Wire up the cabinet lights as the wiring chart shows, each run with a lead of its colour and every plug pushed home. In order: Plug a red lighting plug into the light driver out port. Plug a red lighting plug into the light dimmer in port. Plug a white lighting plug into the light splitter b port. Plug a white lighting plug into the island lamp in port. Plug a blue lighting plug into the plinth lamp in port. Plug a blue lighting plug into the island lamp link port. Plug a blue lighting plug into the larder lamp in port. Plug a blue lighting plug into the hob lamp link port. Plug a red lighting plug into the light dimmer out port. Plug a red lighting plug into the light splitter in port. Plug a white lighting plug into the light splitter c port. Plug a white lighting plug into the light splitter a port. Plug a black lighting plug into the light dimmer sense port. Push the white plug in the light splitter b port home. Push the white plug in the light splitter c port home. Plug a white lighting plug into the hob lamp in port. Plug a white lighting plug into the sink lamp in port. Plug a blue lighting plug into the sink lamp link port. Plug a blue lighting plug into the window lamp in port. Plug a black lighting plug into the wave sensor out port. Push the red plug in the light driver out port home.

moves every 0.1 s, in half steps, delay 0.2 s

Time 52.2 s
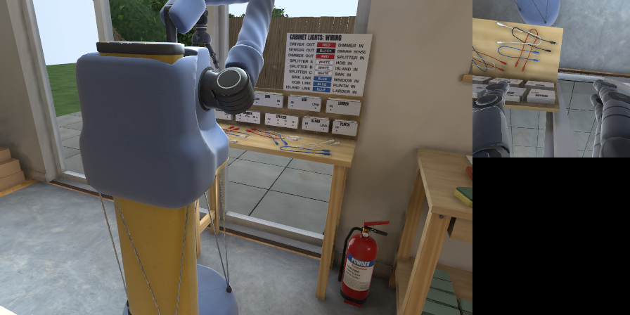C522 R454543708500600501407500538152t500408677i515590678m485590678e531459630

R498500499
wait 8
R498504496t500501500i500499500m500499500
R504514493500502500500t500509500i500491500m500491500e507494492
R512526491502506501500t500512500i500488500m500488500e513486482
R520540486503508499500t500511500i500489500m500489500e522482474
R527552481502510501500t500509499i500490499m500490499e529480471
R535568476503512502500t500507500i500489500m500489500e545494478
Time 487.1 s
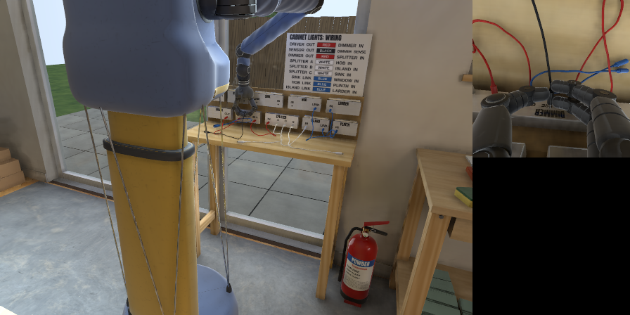C522 R516614698506599509408502539002t500486659i515508661m485512661e584466641

hold
hold
hold
R497500501
hold
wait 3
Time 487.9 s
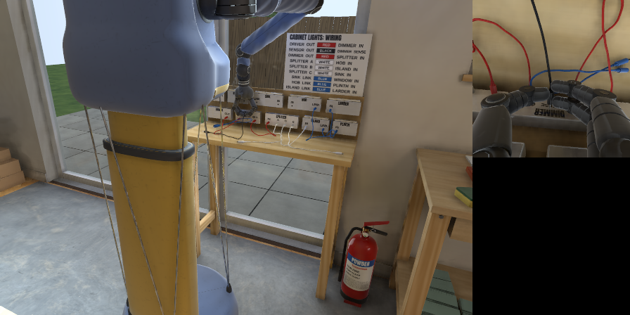C522 R516614698506599509408502539002t500486659i515508661m485512661e583466641

R497506498
R497514498
R497524498502500501500
R497530501
R498530499
R497522501
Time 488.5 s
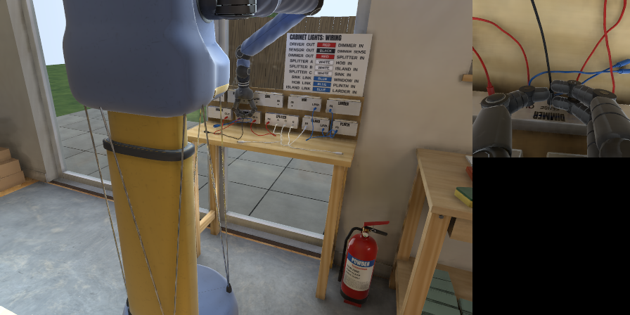C522 R516618698506599510408502539002t500486659i515508661m485512661e584470641

R496516500
R497510498e508522495
R497506498e515530490
R498504499e515524490
Re508512495
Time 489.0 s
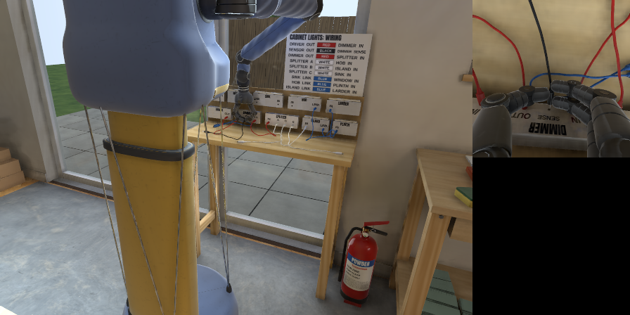C522 R516622698506599510408502539002t500486659i515508661m485512661e585476641

hold
R497502498500500500500
hold
hold
hold
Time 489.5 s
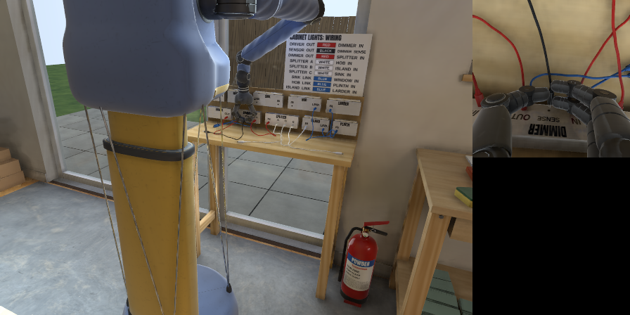C522 R516623698506599510408501539002t500486659i515508661m485512661e585477640

hold
R498500499
hold
hold
hold
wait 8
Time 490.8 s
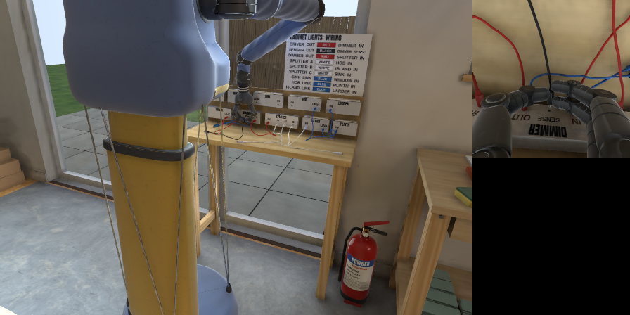C522 R516623698506599510408501539002t500486659i515508661m485512661e585477640

hold
hold
hold
hold
hold
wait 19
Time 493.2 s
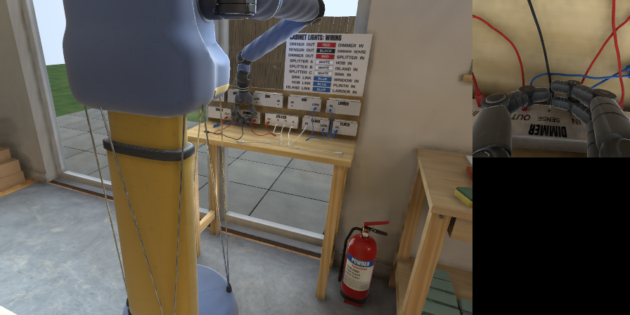C522 R516623698506599510408501539002t500486659i515508661m485512661e585477640

hold
hold
hold
hold
hold
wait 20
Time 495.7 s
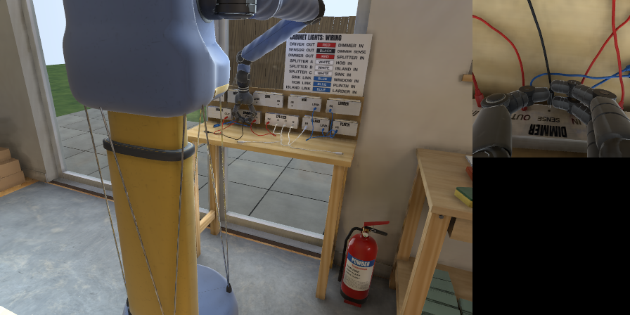C522 R516623698506599510408501539002t500486659i515508661m485512661e585477640

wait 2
Rt500516490i500488492
R497502501t500517489i500487491m500484491
R498502503503504499500i500486491
R500502507
R502500508
R502500508
R502500508
R502502508
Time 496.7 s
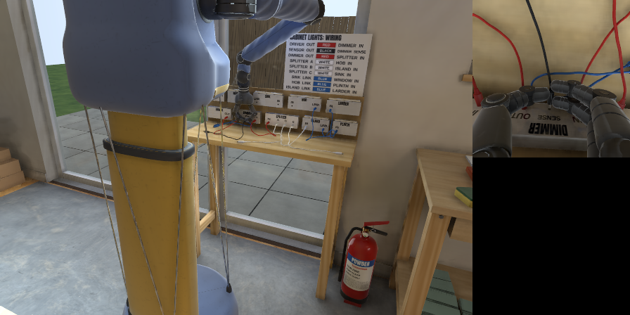C522 R516623699506599511409501541002t500486659i515508661m485512661e585478640

R502502508
R503500511
R503500511
R503502511
R504502514
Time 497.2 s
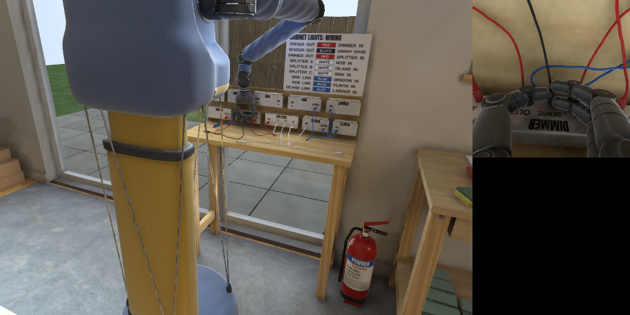C522 R517623701506599511409501540002t500486659i515508661m485512661e585478640

R505500515
R504500514
R505502515
R498500499
hold
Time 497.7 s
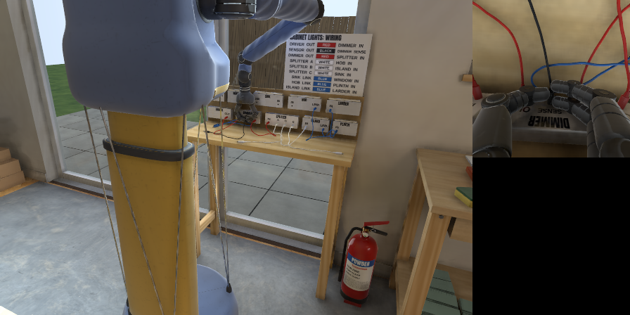C522 R518623703506599510409501540002t500486659i515508661m485512661e585478640

hold
hold
hold
hold
hold
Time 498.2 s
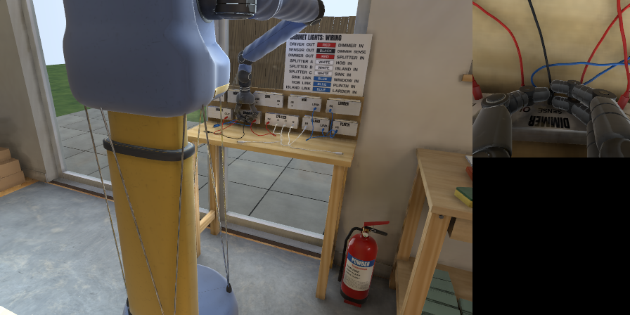C522 R518623703506599511409501541002t500486659i515508661m485512661e585478640

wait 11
Rt500518489
Rt500513491i500491493m500489493
Rt500503497i500501497m500498497
Rt500496500i500508499m500504499
Rt500495500i500509500m500505499
Rt500494500i500509500
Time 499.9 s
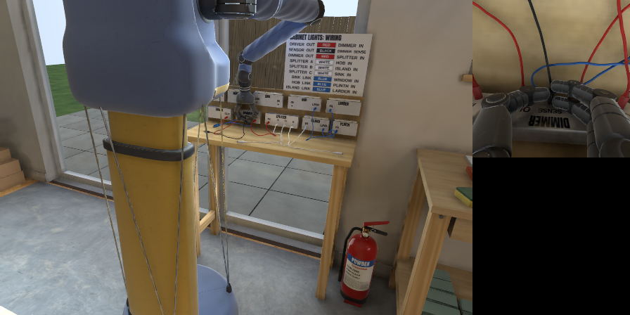C522 R518623703506599511409501541003t500486659i515509660m485513661e585478640

Rt500497500i500505501
Rm500501500
R497502498
hold
R497498498
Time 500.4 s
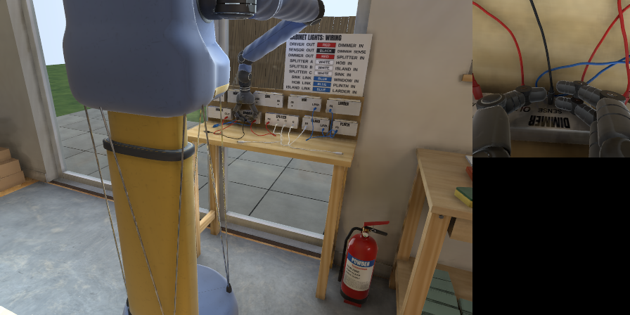C522 R518623703506599511409501540014t500481658i515518660m485517660e585478640

R495486492
R495474485
R507466469t500501500i500499500
R520466454
R541474438e552474454
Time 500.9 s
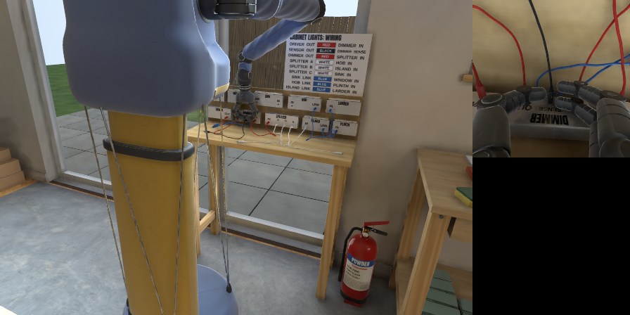C522 R518619700506599511409501540014t500481659i515518660m485517660e588475638

R558480432500498500500e561474443
R577486441e567480433
R591494452e570484425
R602494469e565484425
R601498478e560490426
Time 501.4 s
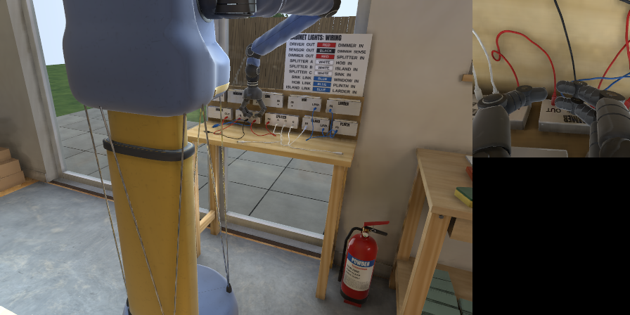C522 R533613685506599512408501540013t500482659i515517660m485517660e604469622

R599500477500500500500
R595502472e562520411
R588504468e558528413
R571508470500498500500e541520434
R549514487e521506464
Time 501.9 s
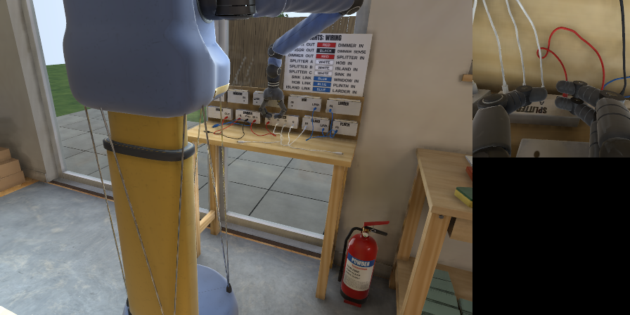C522 R560613678505599512408500540013t500482659i515517660m485517660e620472600

R530530497
R514522504
R504516505
R501510503
R497506501
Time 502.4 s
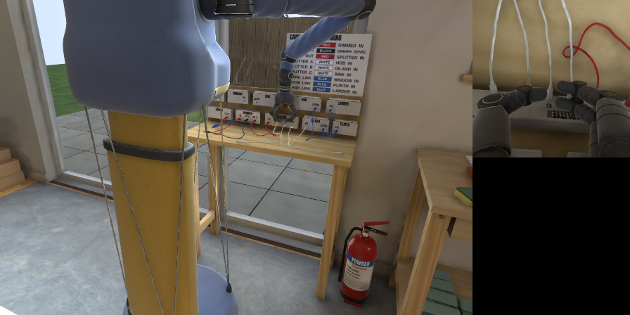C522 R571618676505599512408500539013t500482659i515517660m485517660e623474595

hold
hold
R498500499
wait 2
R499504502
R500508504500502500500
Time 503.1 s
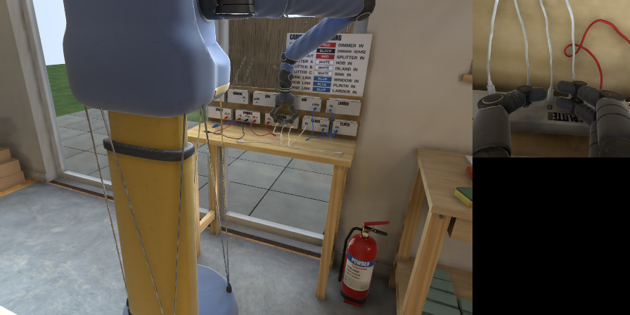C522 R571619676505599512408500539013t500482659i515517660m485517660e623474596

R500510504
R498510503
R499510502
R500508500
R498508499
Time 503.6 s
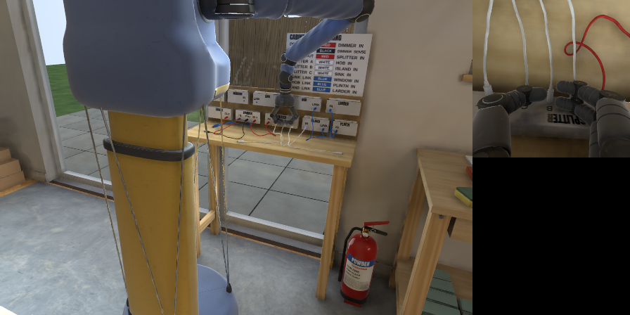C522 R571621677505599512408500540013t500482659i515517660m485517660e622476597

R498508499
R498506499
hold
hold
Rt500502500i500497500m500498500
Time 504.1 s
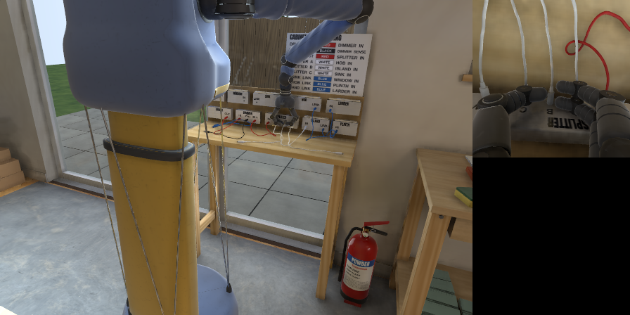C522 R571623678505599512408500540013t500482659i515517660m485517660e622477597

Rt500505500i500495500m500495500
Ri500495500
Rt500504500i500495500m500495500
Rt500504500i500495500m500495500
Rt500499500i500495500m500499500
Rt500503498i500498499m500497498
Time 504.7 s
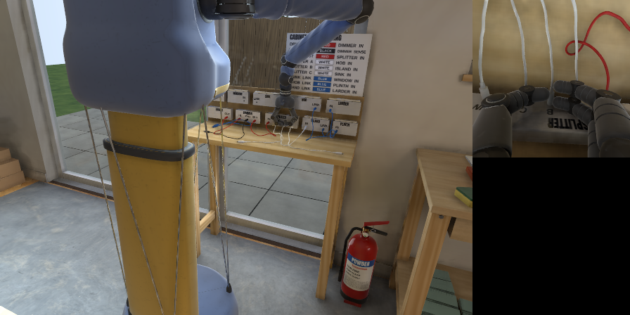C522 R571622678505599512408500540003t500486659i515511660m485513661e622477597

Rt500508494i500495496m500492495
Rt500513491i500492494m500489493
Rm500488493
Rt500514491i500494497m500486493
Rm500485492
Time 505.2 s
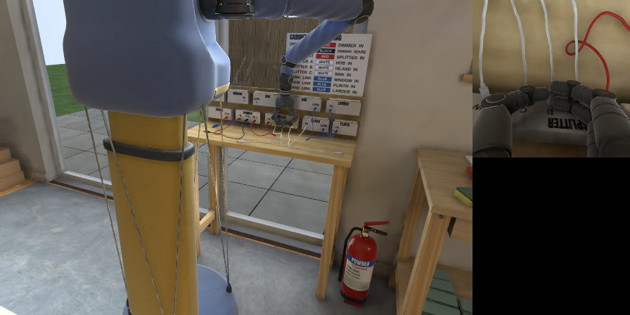C522 R572623678505599512408500540000t500487658i515503656m485513661e622477597

R496502500t500513492i500497499
Rt500514492i500496499m500483491
R496502502t500515491i500495498m500482490
R498502503m500481490
R499502506t500516490i500495497m500481489
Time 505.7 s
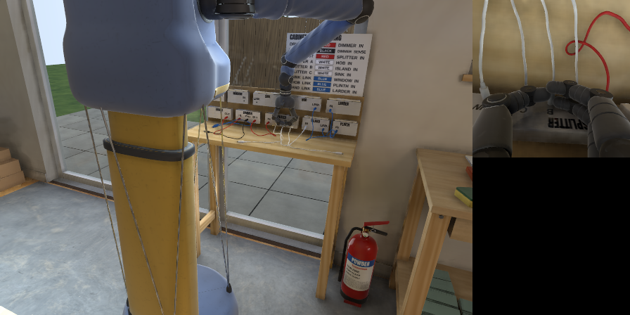C522 R572622678505599512408500540000t500488658i515501656m485514661e622477597

R501502510
R502502513
R503502515
R502504513m500483491
R504502509t500511493i500493497m500491497
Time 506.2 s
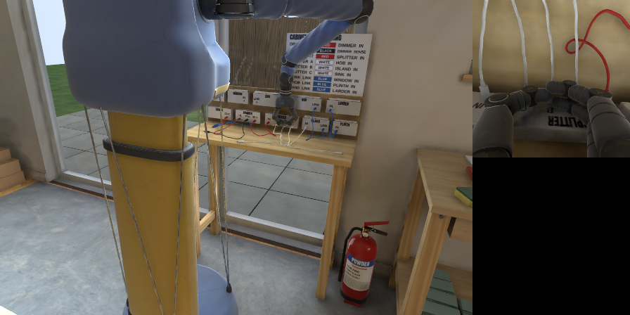C522 R572622679505599512408500539000t500494656i515502656m485504656e622477598

hold
Rt500512493
R505502508500502500500i500492497m500491496
Rt500511493i500493497m500492496
Rt500509494i500494498m500493497
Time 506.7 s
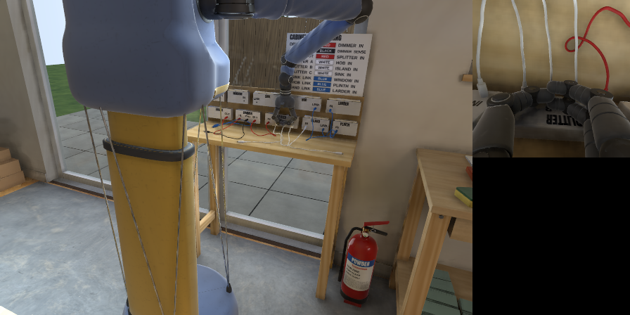C522 R572622679505599512408500539000t500494656i515502656m485504657e622477597

hold
hold
Ri500494498
hold
hold
Rt500509495
hold
Ri500495498
Rt500508495m500494497
Ri500496498
Ri500495498
hold
Rt500509494i500494498m500493497
hold
hold
Rt500508495
Ri500495498
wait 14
R502502504t500507496i500496499m500495498
R500498500t500500498i500503501m500501500
R498494496t500491501i500511503m500509502
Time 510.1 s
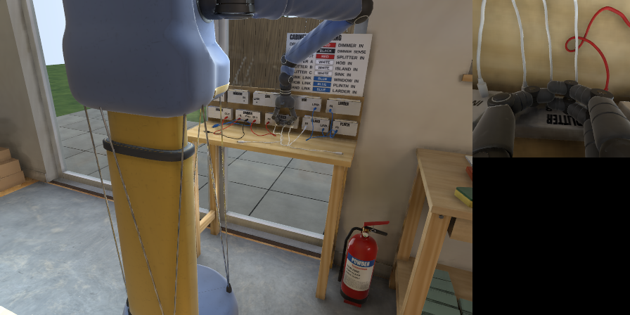C522 R572622679505599513408500539000t500494657i515503657m485504658e622477597

R497488494t500488502i500514503m500513502
R495484488m500513502
R496484486t500494501m500509501e504484493
Rm500503500
R497496498
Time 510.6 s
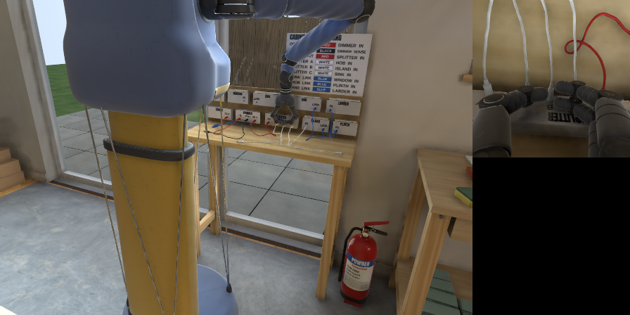C522 R571619677505599512408500539012t500482659i515516660m485517660e623475595

Rm500499500
R498500499
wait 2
Rt500503500i500497500m500497500
R499502502t500504498i500497499m500497499
R500506504t500503500i500497500m500497500
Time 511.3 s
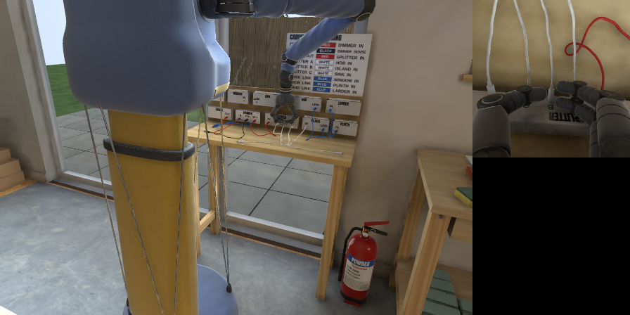C522 R571619677505599512408500540013t500482658i515517660m485517660e623475595

R501510503t500504498i500497498m500496498
R499510502t500500501i500499500m500499500
R498510499t500503499i500497499m500497499
R497510498t500498501i500501501m500501501
R498508499t500499501i500501501
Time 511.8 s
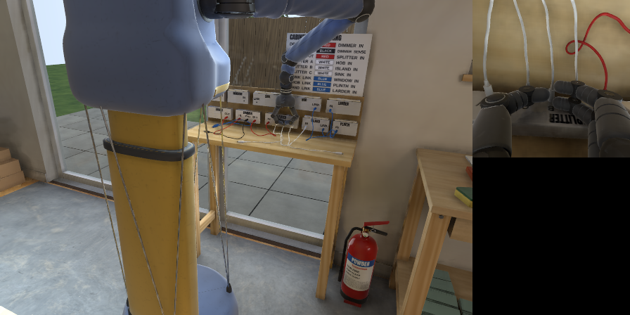C522 R572621678505599512408500540004t500486657i515513659m485513659e623476596

R497506501
R497506501
hold
R498502499
R498500499
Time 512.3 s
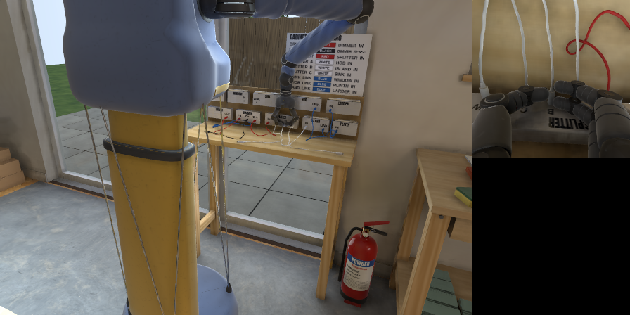C522 R572623678505599512408500540007t500485658i515514660m485514660e622477597

hold
Rt500499500
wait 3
R497502498t500505500i500495500m500495500
R496502500
R496502500m500501500
Rt500500499i500499500m500499499
Rt500503498i500498499m500496498
Rt500506496i500495497m500494497
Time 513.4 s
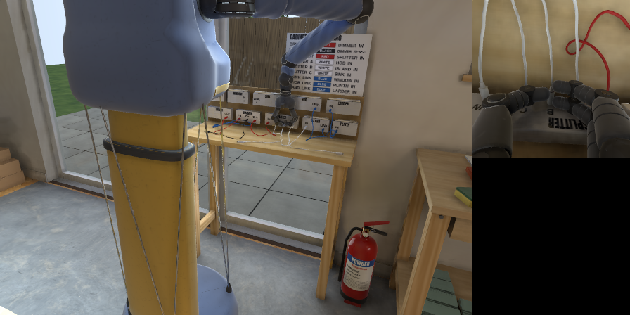C522 R572623678505599512408500540003t500486659i515511660m485513661e622477597

Rt500509494i500494496m500492496
hold
Ri500494497
hold
Rt500511493i500496498m500491495
Rt500515491i500494497m500487494
Rt500515490m500486493
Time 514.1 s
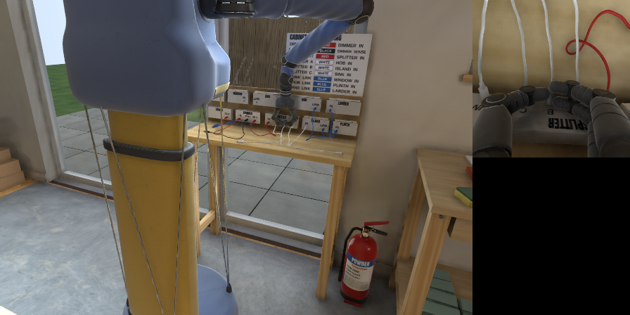C522 R572623678505599512408500540000t500487659i515504656m485513660e622477597

R497504501498498499500t500516490i500495498m500485493
R498504503i500496498m500483491
hold
R499504506
R500504507
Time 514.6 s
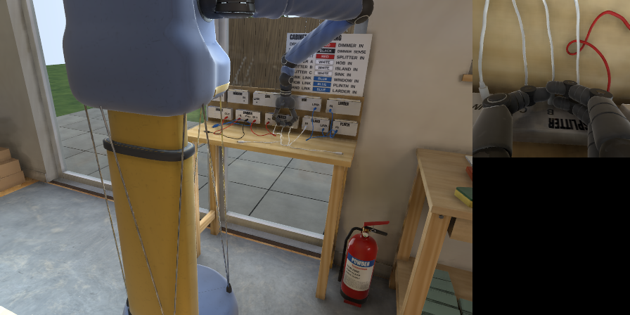C522 R572623678505599511408500539000t500488659i515501655m485514661e622477597

R501504510
hold
R502504513
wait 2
R498502499
hold
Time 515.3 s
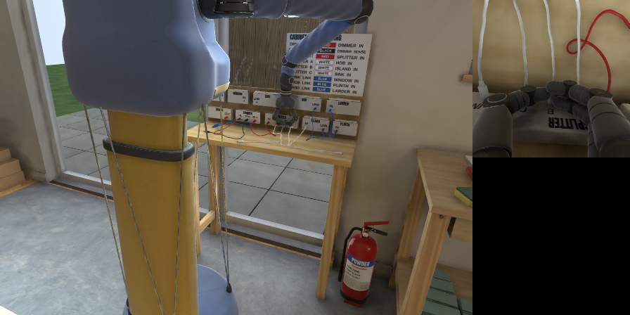C522 R572623678505599511408500538000t500488659i515501655m485514661e622478597

hold
hold
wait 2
R498500499500500500500
hold
hold
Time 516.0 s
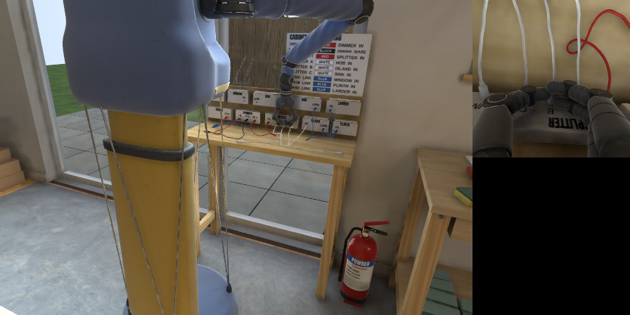C522 R572623678505599512408500539000t500488659i515501655m485514661e622477596

hold
R496502500501502498500t500511494i500497499m500488495
R496504500t500503499i500499500m500497499
Rt500499500i500501500m500501500
R497502498t500497500i500503500m500503500
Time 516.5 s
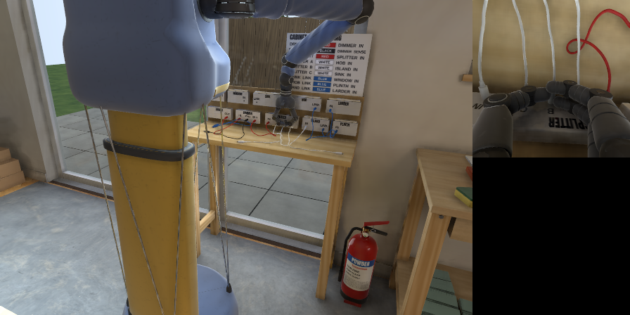C522 R572623678505599512408500540000t500488659i515501656m485514662e622478597

R497498498t500496500i500504500m500504500
R495492497t500494500i500508501m500507500
R493482491i500510502m500505499
R491478488t500498499i500510503m500500499
R493486489i500507503m500497499
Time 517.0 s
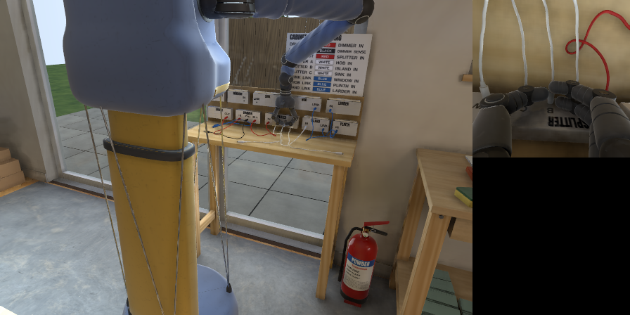C522 R571620677505599512408500539011t500482659i515510657m485520661e623477596

R494496494m500496499
Ri500502501
hold
hold
R496502495502500501500t500503499i500498500m500498499
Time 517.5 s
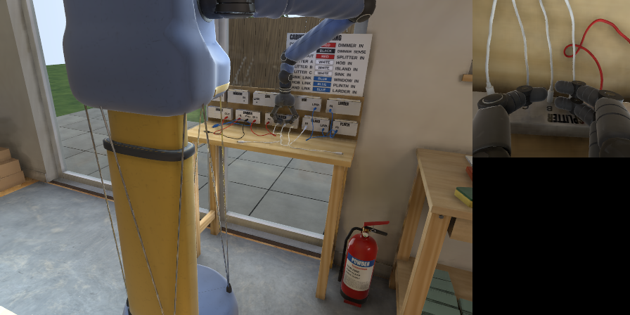C522 R571619676505599512408500540011t500482658i515515660m485516660e623476595

R496504491502502504500t500502500i500499500m500498500
R496506491501502505500t500504498i500497499m500497499
R498510496t500500501i500500501m500499501
R498512499t500503499i500497499m500498499
R497510501t500499502i500501501m500500501
R498508499
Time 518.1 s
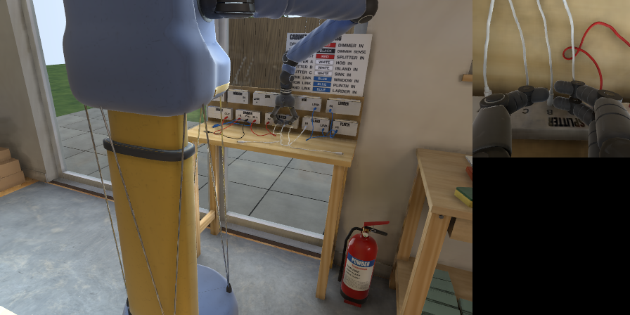C522 R570621675503599513409497540006t500485658i515514660m485514660e624478593

R498506499t500499501
R498506499t500499500
R497506501
hold
hold
